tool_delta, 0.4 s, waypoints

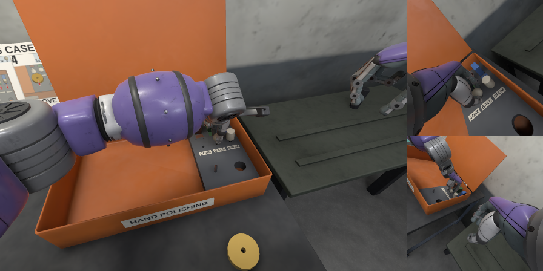R 329 209 310, 0 100 0, -65 0 76, 31, tips 15 24 125, 23 70 126, 6 69 125, -10 40 66. L 40 380 394, 0 100 0, 8 0 -100, 16, tips 16 -30 124, 24 -61 126, 6 -61 125, -10 -43 56. Base. Head -12 44. Camera 452, 0 69 72, 100 0 0

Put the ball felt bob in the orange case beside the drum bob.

R500500500500500498499t500500500i500500500m500500500r500500500 L500501506500500500486t502486496i499507498m500505498 B500500500 E500500
